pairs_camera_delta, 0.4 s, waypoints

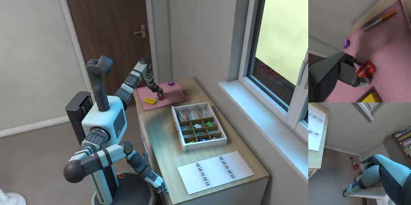R 19 412 1166, 9 79 60, 87 23 -44, 61, tips 13 -11 103, 12 90 104, 5 37 62, -8 34 55. L 54 -50 2139, 8 79 60, -51 55 -66, 29, tips 13 -10 105, 13 -68 106, 5 -37 62, -8 -34 55. Base. Camera 2025, -9 -79 -60

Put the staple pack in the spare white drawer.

R: position x=+0 y=+0 z=+0 grip=-1 thumb thumb_x=+0 thumb_y=+0 thumb_z=+0 index index_x=+0 index_y=+0 index_z=+0 middle middle_x=+0 middle_y=+0 middle_z=+0 ring ring_x=+0 ring_y=+1 ring_z=+0 | L: position x=+1 y=+6 z=+5 rotation rx=+0.1 ry=+0.0 rz=+0.0 grip=-8 thumb thumb_x=+0 thumb_y=-7 thumb_z=+0 index index_x=+0 index_y=+8 index_z=+0 middle middle_x=-1 middle_y=+0 middle_z=+0 ring ring_x=+0 ring_y=+0 ring_z=+0 | base forward=+0 left=+0 turn_left=+0.0
